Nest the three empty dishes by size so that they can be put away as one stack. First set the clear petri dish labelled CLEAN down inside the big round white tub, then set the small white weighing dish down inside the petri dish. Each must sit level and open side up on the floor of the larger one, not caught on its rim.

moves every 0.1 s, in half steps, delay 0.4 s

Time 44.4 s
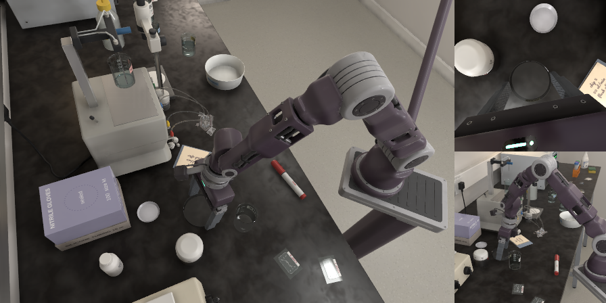C556 R496680326481598491454500589089e550568327

R499466502500504500500
R500436504500508500500
R501414507500514500500
R501394518500518500500
R502386529500522500500
R505392548501522498500
R509400569501524498500
R510420592501524498500
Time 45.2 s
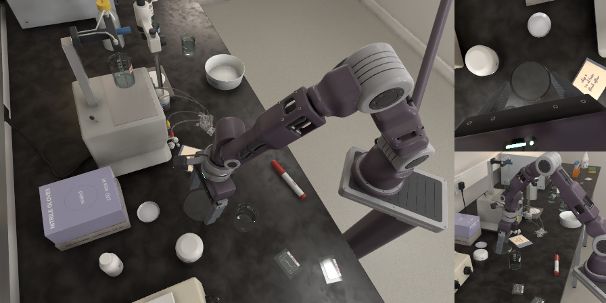C556 R496670326481598492458499591089e555563327

R512440608500524500500
R514468618500524500500
R514484622500524500500
R515496625501524498500
R514500628503524499500
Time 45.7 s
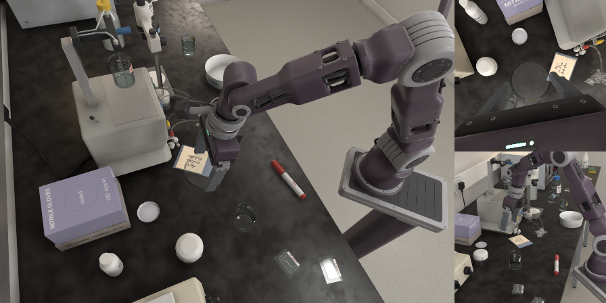C556 R498644341480598495477500597089e568554334

R514502626503524499500
R514500626502524501500
R514500626500522500500
R514500626500522500500
R514500626502524501500
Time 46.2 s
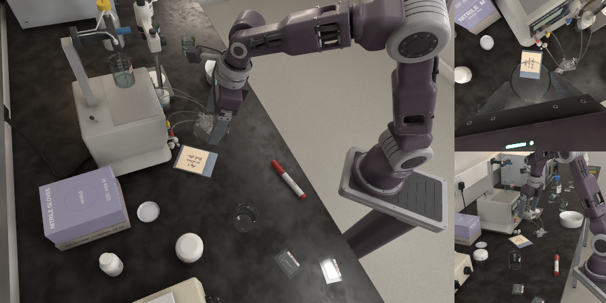C556 R501641370479598499496500600089e566554344

R516500627502524501500
R516502627502524501500
R514502626502524501500
R514502626502524501500
R514504626502524501500
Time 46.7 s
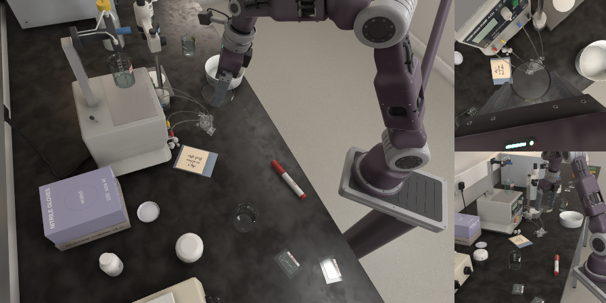C556 R504641396479598502512501599089e561558355

R515514625501524498500
R513530619502524501500
R512554608502524501500
R510574592502522501500
R508588567502520501500
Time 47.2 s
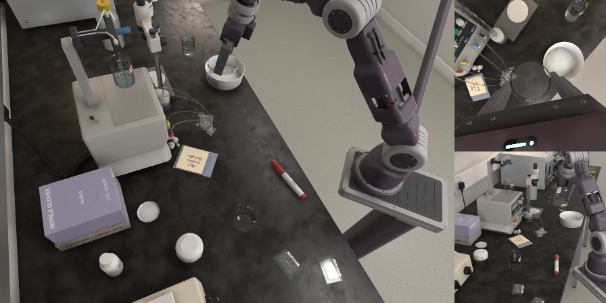C556 R508641425480598506531501595089e556566371

R504590541502518501500
R500574520502514501500
R501552507
R499526502
R500512500500502500500
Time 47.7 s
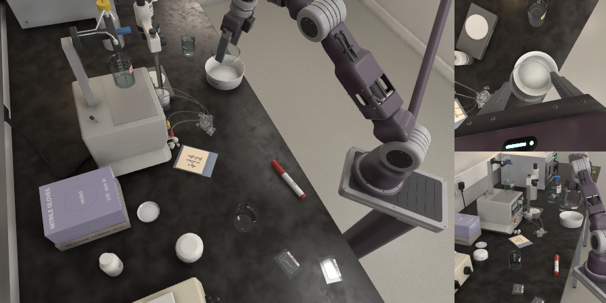C556 R510654449482598509548501588089e552582389

hold
hold
hold
R501512498
R502526496
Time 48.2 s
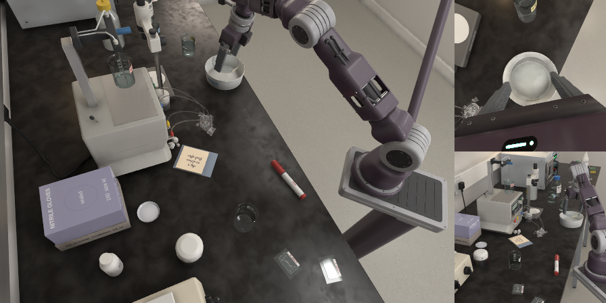C556 R511666452482598511554500584089e549587390

R500542496
R499550497
R500546500501498498500
R502536501
R500524500
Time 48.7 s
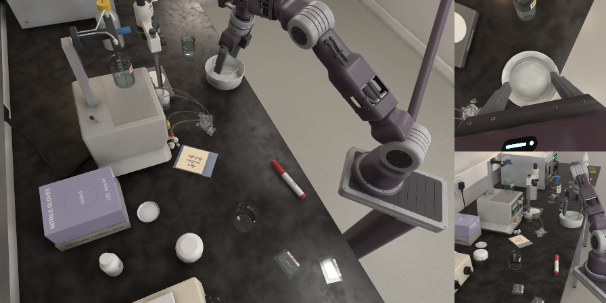C556 R511668451482598511554500584089e549587390

R501520498
R500512500
R500506500
hold
hold
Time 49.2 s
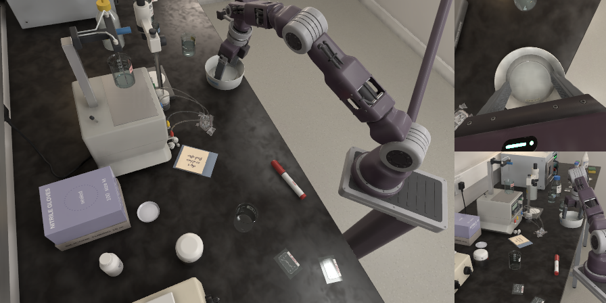C556 R511677451483598511553500585089e547591391

hold
R500500500500500500510
R500500500500500500503
hold
hold
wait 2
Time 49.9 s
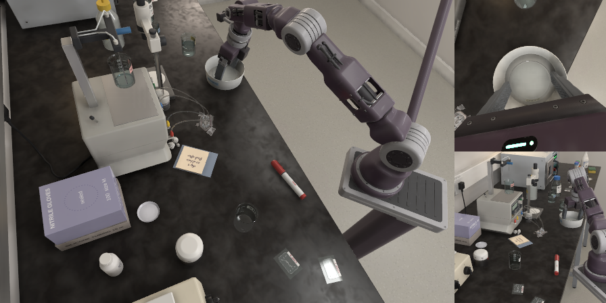C556 R511679451483598511553500585089e547592391

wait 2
R500488500
R500472500
R500448500501500503500
R498428499502498505500
R497406492504496511500
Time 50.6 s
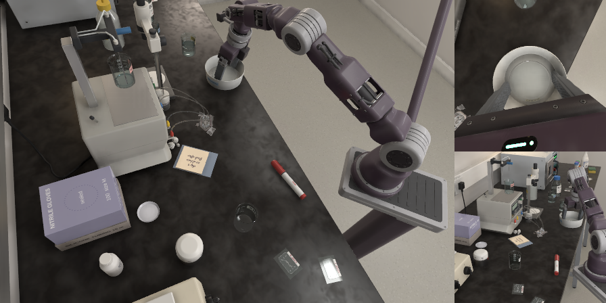C556 R511679451483598511553500585092e547592391

R495390482504492515500
R494388460505490518500
R491398437506488520500
R487422411508488521500
R487442391507486523500
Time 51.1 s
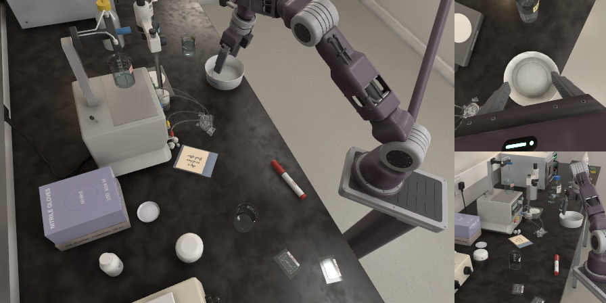C556 R510663450478597513552500586092e550585389

R485468380506486522500
R487482376505486519500
R484492373505486519500
R484496373505486519500
R481500374505484519500
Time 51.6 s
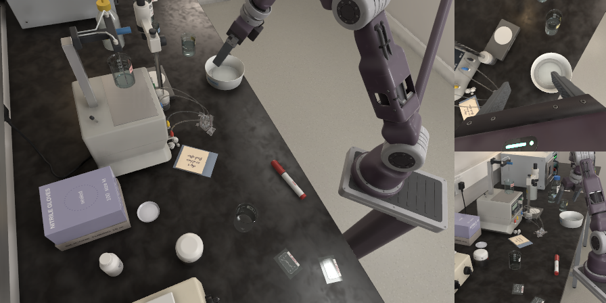C556 R508644432461591516543503590092e561563373

R477500374505484519500
R471500372505482519500
R467500376505482518500
R461502376505480518500
R456504380504480517500
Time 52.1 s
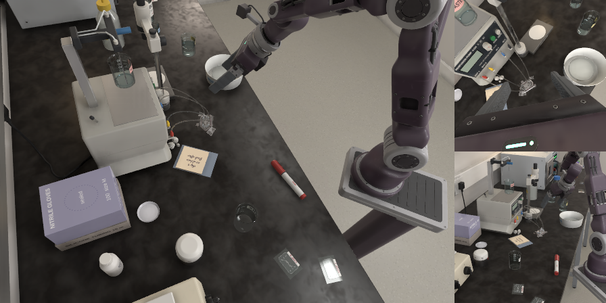C556 R504642403445582515532504595092e573551358

R450506380504480517500
R445504382502478514500e484514547
R438504383502476514500
R431504384502474514500
R426508389501476512500
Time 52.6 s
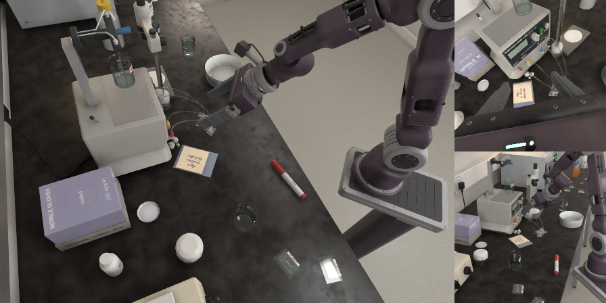C556 R495643374432572510517503599092e579548354

R426516391501474507500
R426530395500474504500
R428546401501472503500
R435566415501474498500
R443584427500474496500
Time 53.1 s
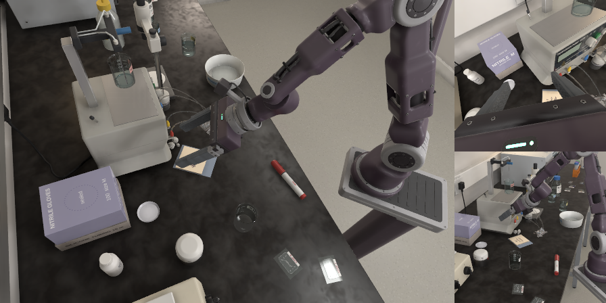C556 R481645348424566499499500600092e571553361

R455596448499476493500
R467596466499480493500
R479578482500486496500
R488554493500492496500
R494530499
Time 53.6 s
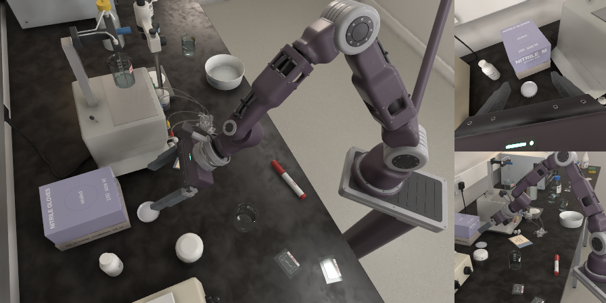C556 R467658328427567485478499598092e552565357

hold
hold
hold
R496508498500498500471
R490516498
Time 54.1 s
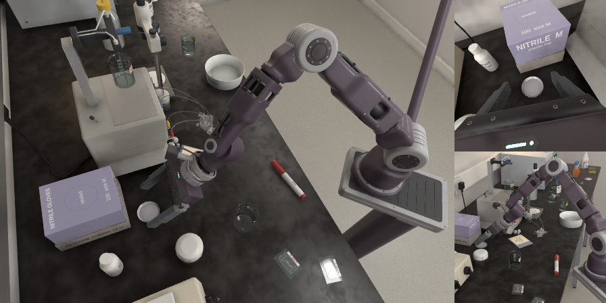C556 R463672324431569479470500595092e541578360

R486526496
R486530496
R493528497
R496520498
R500512500
hold
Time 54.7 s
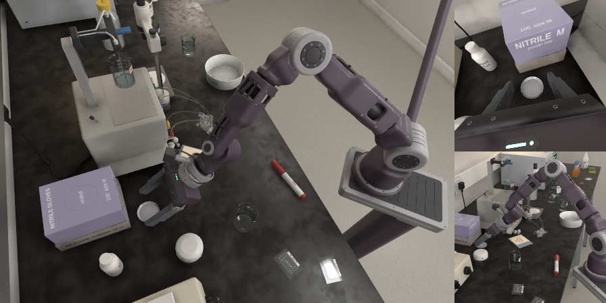C556 R462675324431569478469500595065e539581360

hold
hold
R500500500500500500497
R500500500500500500496
hold
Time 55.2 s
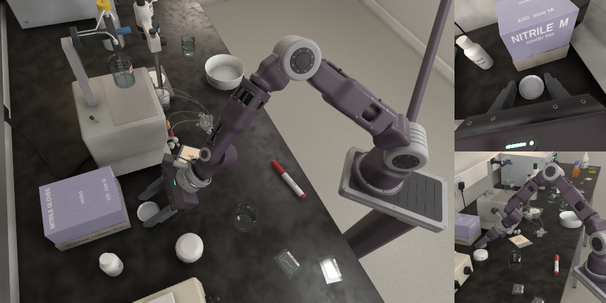C556 R461679323431569478469500595063e537585361

R500500500500500500497
hold
R500500500500500500497
hold
hold
R500500500500500500496
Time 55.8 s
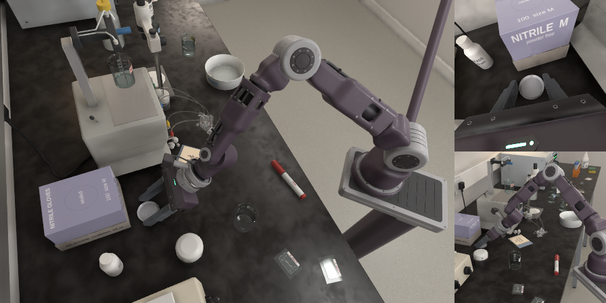C556 R461679323431569478469500595056e537585361

R500500500500500500509
hold
hold
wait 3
R502486501
R504466502
